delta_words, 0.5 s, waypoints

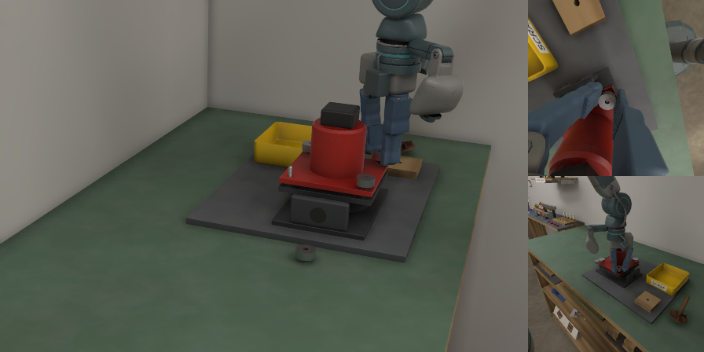R 204 400 1142, 1 100 0, 53 0 -85, 24. Camera 488, 1 36 93, 100 -4 0

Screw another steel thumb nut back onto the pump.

R left 9 near 8 cw 43 open 10
